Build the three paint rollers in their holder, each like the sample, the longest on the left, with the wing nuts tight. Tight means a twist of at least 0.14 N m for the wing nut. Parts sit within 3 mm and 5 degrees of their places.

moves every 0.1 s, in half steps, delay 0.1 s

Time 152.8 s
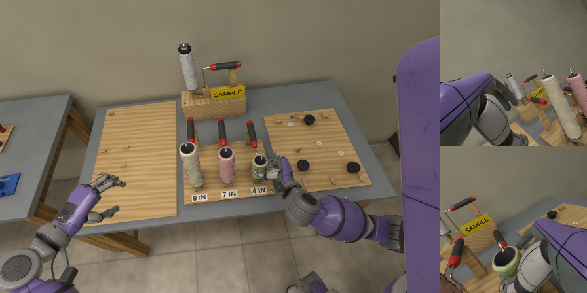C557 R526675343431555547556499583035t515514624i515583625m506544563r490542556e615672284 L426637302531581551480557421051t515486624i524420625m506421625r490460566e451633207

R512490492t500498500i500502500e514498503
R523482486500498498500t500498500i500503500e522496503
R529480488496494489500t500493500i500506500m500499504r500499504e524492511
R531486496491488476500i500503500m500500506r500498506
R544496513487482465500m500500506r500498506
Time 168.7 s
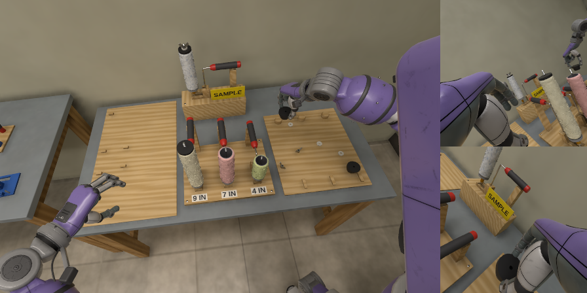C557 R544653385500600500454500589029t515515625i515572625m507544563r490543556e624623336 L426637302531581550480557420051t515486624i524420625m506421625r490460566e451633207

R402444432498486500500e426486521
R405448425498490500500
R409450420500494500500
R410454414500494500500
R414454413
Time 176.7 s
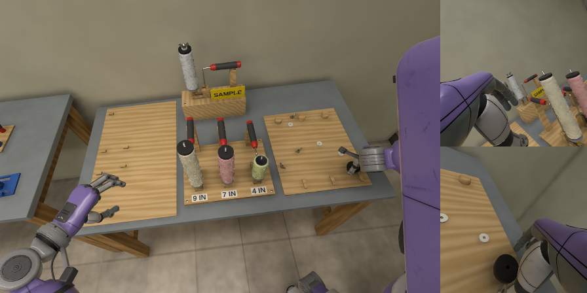C557 R619702354500600500569500573045t515506625i515588626m507543574r490540566e662615313 L426637302531581551480557421051t515486624i524420625m506421625r490460566e451633207

R502512500t500502500i500499500
R502522502502502500500t500504500i500497500
R500518500
Rt500504500i500497500
Rt500503500i500497500
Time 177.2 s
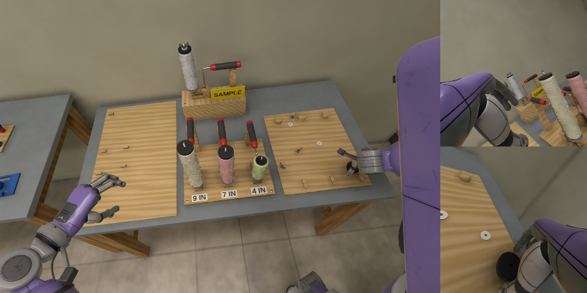C557 R619705355500600500569500572040t515509625i515585626m507543574r490540566e662618313 L426637302531581550480557420051t515486624i524420625m506421625r490460566e451633207

Rt500503500i500497500
Rt500503500i500496500
Rt500503500i500496500
Rt500503500i500496500
Rt500503500i500495500
Rt500504500i500495500
Rt500504500i500494500
Rt500501499i500497499
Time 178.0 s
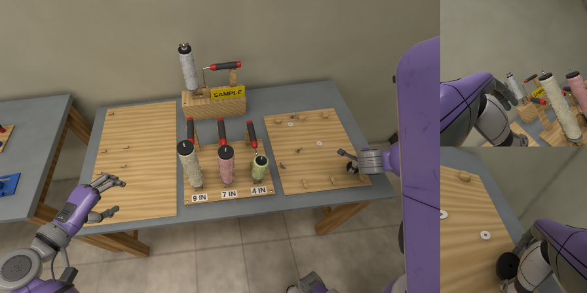C557 R619705355500600500569500572030t515516625i515577626m507543574r490540566e662617313 L426637302531581551480557421051t515486624i524420625m506421625r490460566e451633207

R500498502t501506499i501493499m500500499r500500499
R496484501t501511499i501489498m500500497r500500497
R484466499500498500500t501512498i501489498
R448456493500490500500t501513498i501488498m500500497r500500497
R413452488500482500500m500500497r500500497
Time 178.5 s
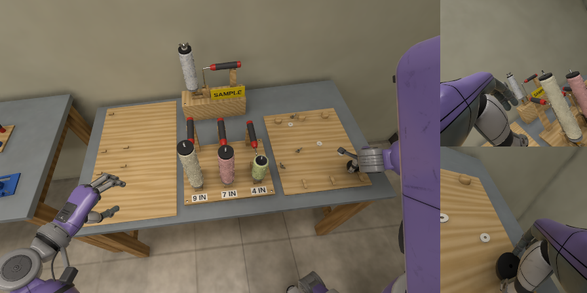C557 R618702355500600500569500572028t515517624i515575625m507543571r490540564e662616313 L426637302531581551480557421051t515486624i524420625m506421625r490460566e451633207

R393448486500478498500m500500497
R380444485500472498500m500500497r500501497
R380444487498468500500
R382442490498464500500m500500497r500501497e433540537
R383440494500458500500e430528541
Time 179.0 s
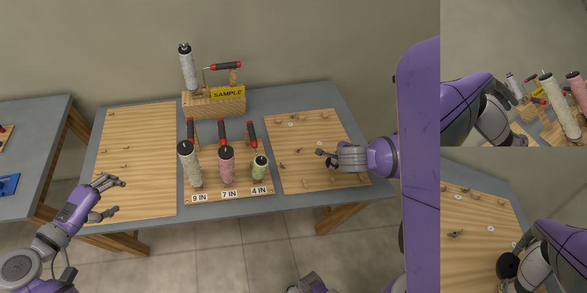C557 R587686351500600500548500588027t515517624i515575625m507544567r490541559e647630321 L426637302531581550480557420051t515486624i524420625m506421625r490460566e451633207

R382436496500452500500m500500497r500501497e429518538
R386432497500450500500e429510538
R390430497500452502500e427500538
R391428492500456502500t500512499m500502499r500501500e418496538
R390422487500462502500e406490538
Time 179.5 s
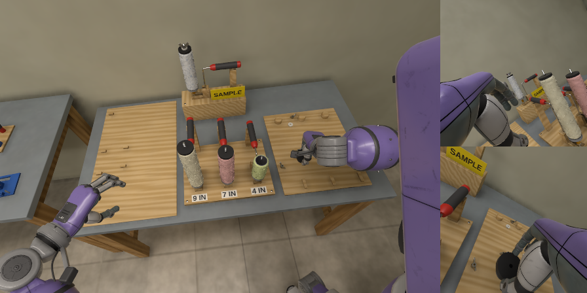C557 R556668349500600500506500600027t515517624i515575625m507544563r490543556e626632331 L426637302531581550480557420051t515486624i524420625m506421625r490460566e451633207

R393426482500464500500e405478535
R394426480500462500500e412446539
R410438481500458502500e440434534
R430452485500454502500e465452521
R461478492500464502500
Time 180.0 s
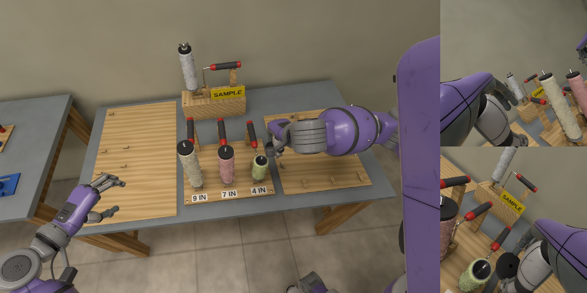C557 R529649345501600500470500595028t515517625i515575625m507545563r490543556e607621340 L426638302531581550480557420051t515486624i524420625m506421625r490460566e451633207

R484498497500478502500
R498508500500490500500
hold
hold
hold
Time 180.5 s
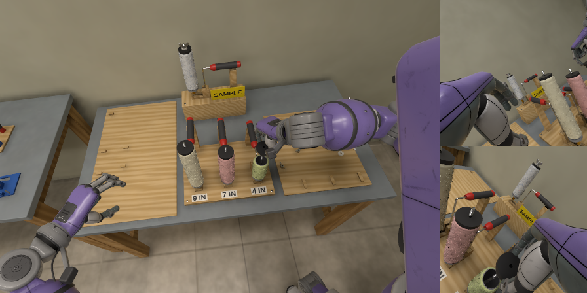C557 R526648344500600501456500590028t515517625i515575625m507545563r490543556e607621340 L426637302531581551480557421051t515486624i524420625m506421625r490460566e451633207

hold
R502504500498500502500
R502510502
R500512502498500502500
R500512502498500502500
R502510502497500504500
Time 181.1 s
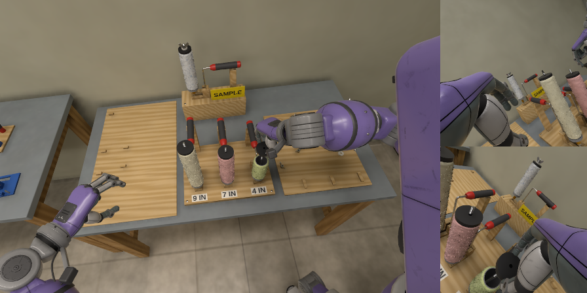C557 R526650344499600499456501590028t515517625i515575625m507545563r490543556e608622340 L426637302531581551480557421051t515486624i524420625m506421625r490460566e451633207

R502510500
R500512500
R500512500498500502500
R500512502
R500510502500500502500
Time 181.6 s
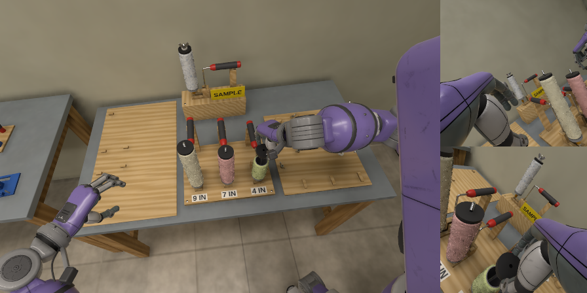C557 R526653344497600497456502590028t515517625i515575625m507545563r490543556e611624339 L426637302531581551480557421051t515486624i524420625m506421625r490460566e451633207

R500510500500500502500
R500510500
R500510500
R500506500
R500502500
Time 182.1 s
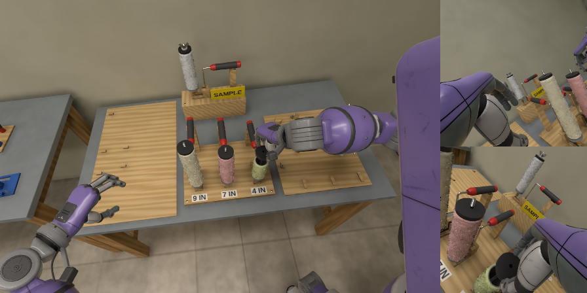C557 R526656344496600496456502590028t515517625i515575625m507545563r490543556e611625338 L426637302531581551480557421051t515486624i524420625m506421625r490460566e451633207

hold
hold
R500510500
R500522500500500498500
R498528498
R496528497
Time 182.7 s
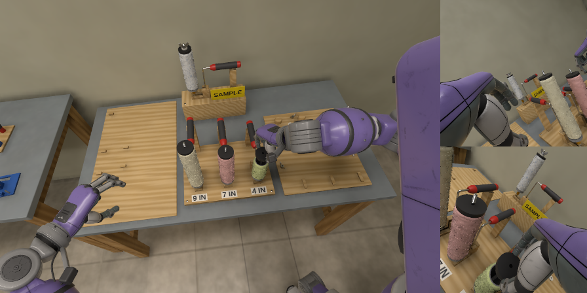C557 R526658345497600497456502590028t515517625i515575625m507545563r490543556e611626338 L426637302531581551480557421051t515486624i524420625m506421625r490460566e451633207

R496526499
R496524499
R496524497
R496520497e500502498
R498512500
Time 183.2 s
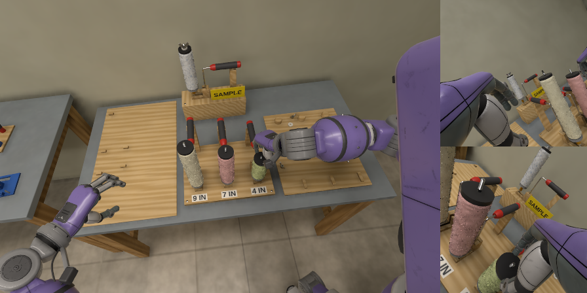C557 R525665344497600497456502590028t515517625i515575625m507545563r490543556e611629336 L426637302531581551480557421051t515486624i524420625m506421625r490460566e451633207

R500504500
hold
hold
Rt500512498
Rt500508499i501494500m500499501
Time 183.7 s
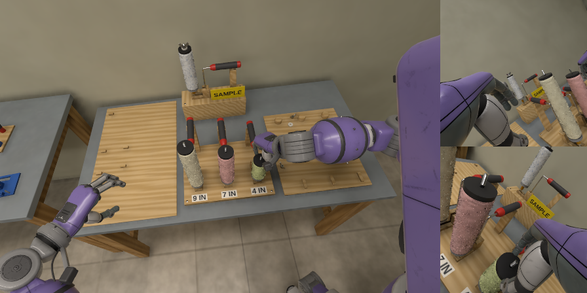C557 R525667344497600497456502590028t515517625i515575625m507545563r490543556e611629336 L426637302531581550480557421051t515486624i524420625m506421625r490460566e451633207

Rt499496501i500507502m500499503r500499501
Rt500482501i500522500m500499506r500498504
Rt501476500i500527498m500500506r500499505
Rt501478498i500519498m500500506r500500507
Rt501487497i500510497m499500506r500499506
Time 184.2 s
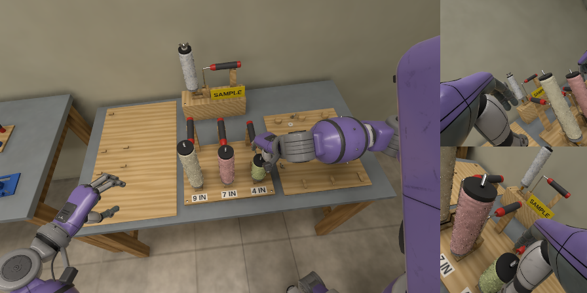C557 R525667344497600497456502590060t515497625i515600625m507544569r490542561e611629336 L426637302531581551480557421051t515486624i524420625m506421625r490460566e451633207

Ri500504499
Rt500497499m500499502
hold
R500498502t500507501i500491502
R505488507t500513502i500488502
R513480517t500515500i500488501
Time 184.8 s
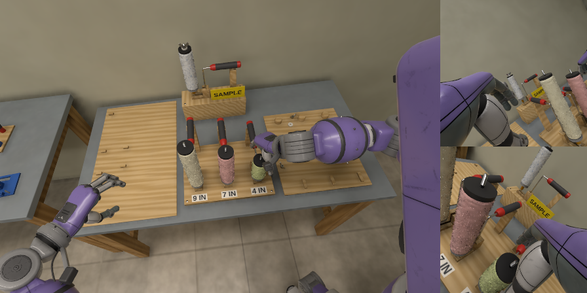C557 R525667344497600497456502590069t515490623i515603624m506543574r490541566e611629336 L426637302531581551480557421051t515486624i524420625m506421625r490460566e451633207

R533490548t500512494i500488493
R553508579t500511488i500489488
R565522597502500498500t500511484i501488483
R567528602t500510488i501490489
R565538601t499502497i500499499e553484489
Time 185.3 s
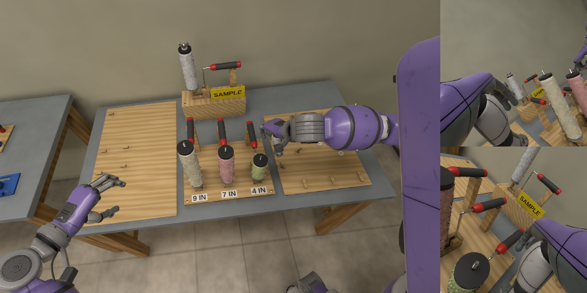C557 R535666359498600497456501590035t516512613i515581613m506543574r490541566e623625336 L426637302531581551480557421051t515486624i524420625m506421625r490460566e451633207

R559548598502500500500t500503499i500499501m500500499r500500499e539488492
R556558595t500502498i500498498m500500501r500500501
R554568593t501502498i501498497m500500501
R551572586502500498500t501502498i501499498
R552578584504500499500
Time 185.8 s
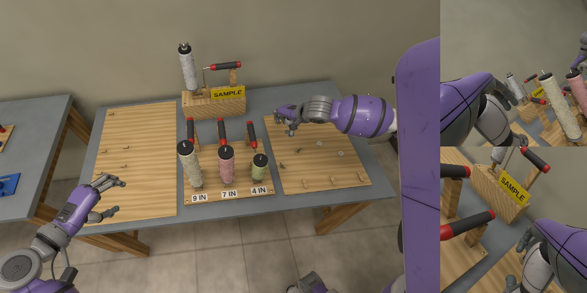C557 R552682388498600498456501590026t516518607i516575608m506543575r490541566e631625333 L426637302531581551480557421051t515486624i524420625m506421625r490460566e451633207

R550578582i500499500
R552580582
R553576580504500499500
R545570569
R527558545
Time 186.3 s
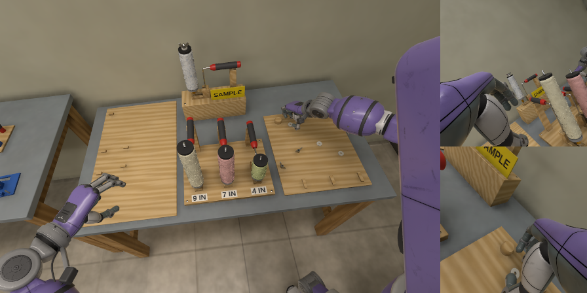C557 R566703410499600500455500590025t517520606i517574608m506543575r490541566e621631334 L426637302531581550480557420051t515486624i524420625m506421625r490460566e451633207

R514544521
R503526507502500498500
hold
hold
hold
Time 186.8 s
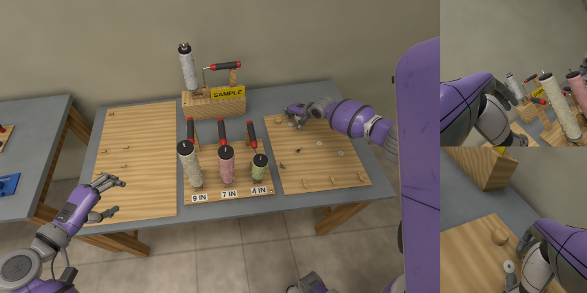C557 R569710414500600501456499590025t517520606i517574608m506543575r490541566e616634334 L426637302531581551480557421051t515486624i524420625m506421625r490460566e451633207

hold
R498510500t500502500i500497500
R498518498t500504500i500495500
R496522497i500495500
R498516500i501495500
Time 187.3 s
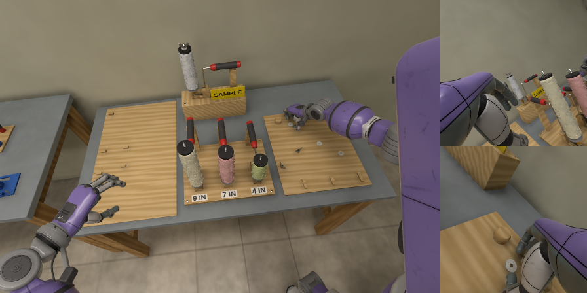C557 R569712414500600501455499590021t516521606i517572608m506543575r490541566e615635333 L426637302531581551480557421051t515486624i524420625m506421625r490460566e451633207

R500510500t501503500i501495500
Ri501495500
Rt500503500i500495500
Rt500503500i500495500
Rt500503500i500495500
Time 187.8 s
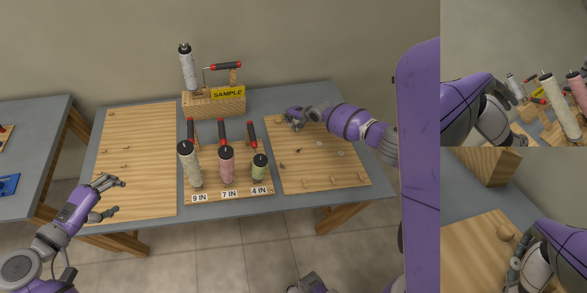C557 R569715414500600501455499590013t517526606i518564608m506543575r490541566e613636333 L426637302531581551480557421051t515486624i524420625m506421625r490460566e451633207

Rt501504500i501495500
Rt500504500i500495500
Rt500501500i500498499m500500499r500500499
R500502500t500503498i501496497m500500497r500500497
R500500500
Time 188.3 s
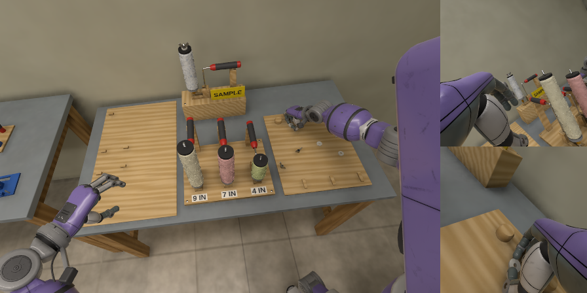C557 R569714414500600502456498590008t517529607i518560609m506543574r490541566e613636333 L426637302531581551480557421051t515486624i524420625m506421625r490460566e451633207

R500490500m500500497r500500497
R498478500m500500497r500500497
R491466494498500502500t499500499i500496498m500500497e521478506
R482456488497498504500i500497498m500500497r500501497
R464438476m500501498
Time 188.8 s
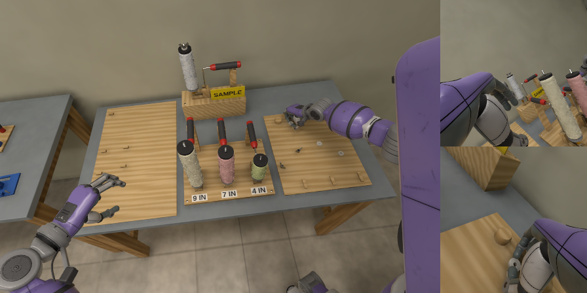C557 R568709413499600501456499590008t518529606i518561608m507543569r490541561e618632334 L426637302531581551480557421051t515486624i524420625m506421625r490460566e451633207

R446420464498498502500r500500499
R435412460498498502500
R425410458
R415412458500498502500
R411418459498498502500t500503499i501496499e472476517
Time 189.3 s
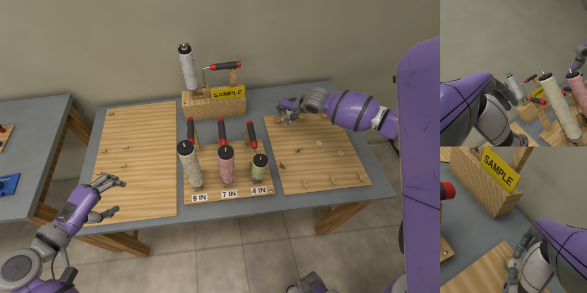C557 R554690405498600500454499589009t517529606i518560608m507544567r490541560e622627335 L426637302531581551480557421051t515486624i524420625m506421625r490460566e451633207

R407424458498496502500m500500499r500501499e457478518
R405432458498496502500i501495498e448484516
R401436455497496504500m500500498r500501499e442486514
R400442449497496504500t499501499i500496498m500500499e436486511
R403442445497496504500m500500501r500500501e437486507
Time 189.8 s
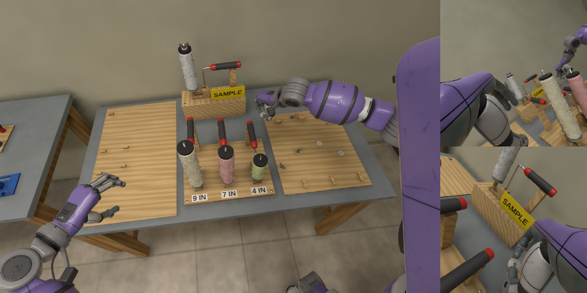C557 R528670393495600498452499588008t518530607i518561609m507544566r490542559e611622340 L426638302531581550480557420051t515486624i524420625m506421625r490460566e451633207

R404442439497496504500e434484505
R410446434497494504500t500501499m500500502r500499501e436484503
R410444430497494505500e434482501
R415446427497496504500e433482496
R419444426499496504500e434478492
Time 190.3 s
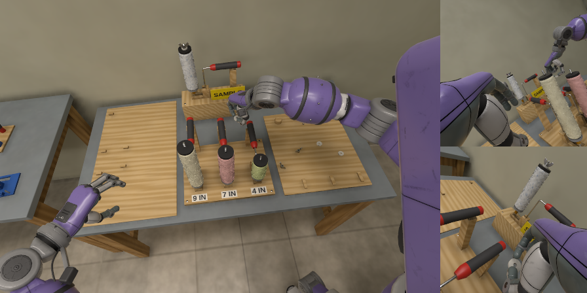C557 R503655376492600495448500585008t517530607i518561608m507544568r490541560e593617341 L426638302531581550480557420051t515486624i524420625m506421625r490460566e451633207

R419442420497494504500e431476490
R421444418497494504500e430476485
R423444417497496505500e430474483
R425442417497496505500
R431448418497494504500
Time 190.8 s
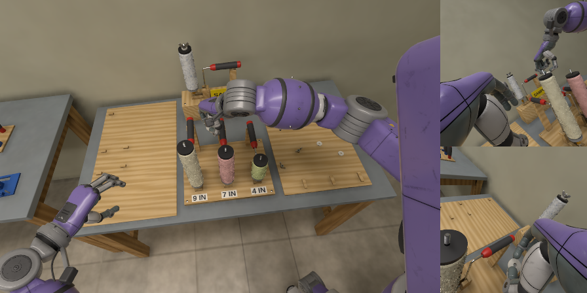C557 R482639355488599493444499583008t518530607i518561608m507544568r490541560e575611338 L426637302531581551480557421051t515486624i524420625m506421625r490460566e451633207

R438450426497494504500
R456470448497496504500
R476490470499498504500
R490498488
hold
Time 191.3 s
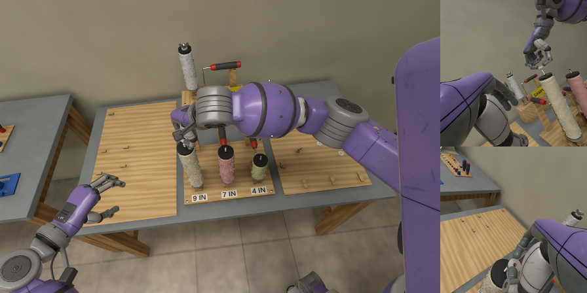C557 R468630338486599490441499581008t518530607i518561608m507544568r490541560e561606332 L426637302531581551480557421051t515486624i524420625m506421625r490460566e451633207

hold
R500502500
R498504500498500498500
R496506499499500494500
R496506499501498494500
R498508500501500494500
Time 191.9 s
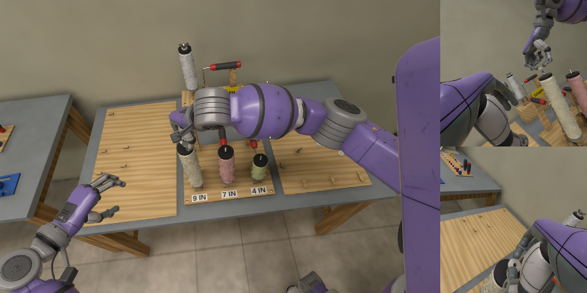C557 R467631338488599490441501581008t518530607i518561608m507544568r490541560e560606331 L426637302531581551480557421051t515486624i524420625m506421625r490460566e451633207

R500510500
R498510500
R500512500
R500512500
R500512500
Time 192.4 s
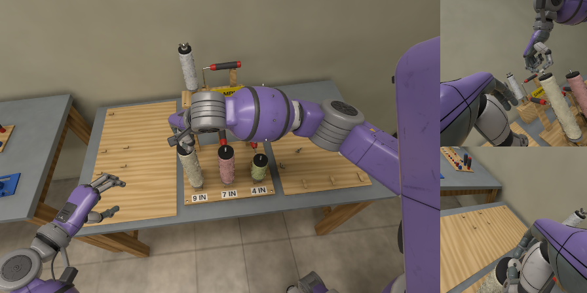C557 R467633338490599491441502581008t518530607i518561608m507544568r490541560e559607330 L426637302531581551480557421051t515486624i524420625m506421625r490460566e451633207

R500510500
R500510500
R500512500
R500512500
hold
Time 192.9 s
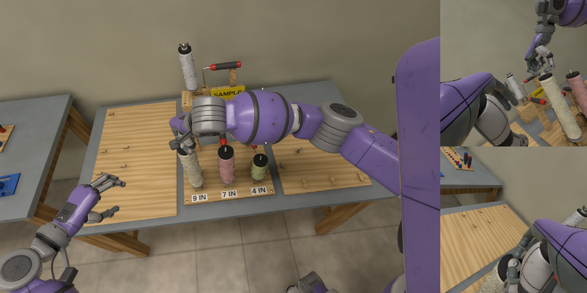C557 R467636337490599491441502581008t518530607i518561608m507544568r490541560e559608330 L426637302531581551480557421051t515486624i524420625m506421625r490460566e451633207

hold
Rt499501499r500500501
Ri500498499
R500498502t500499500i500501500r500500499
Rr500500499
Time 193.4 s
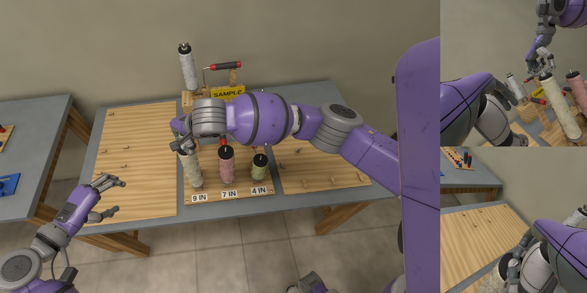C557 R467637337490599491441502581008t517530607i518561608m507544568r490541561e559609330 L426637302531581551480557421051t515486624i524420625m506421625r490460566e451633207

R500496500t501498500i500502500
R502484500t500496500i499506500m500500502r500500502e500482502
R510472502500500498500t499491500i499511499m500499504r500499504
R544484515503504496500t499491501i499511499m500499505r500499505
R580508529503506496500t499495500
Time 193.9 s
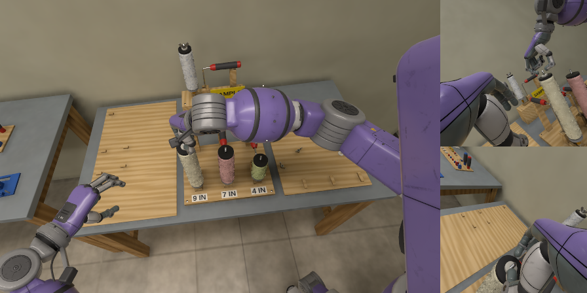C557 R468633338490599491441502581016t517524607i517567608m507544570r490541562e560606330 L426637302531581551480557421051t515486624i524420625m506421625r490460566e451633207

R604518538m500500502r500500502
R616524543500502498500t500500499
R620526541501502496500r500500501e613522534
R618530541501504496500m500500501e617518525
R617532539e618518514
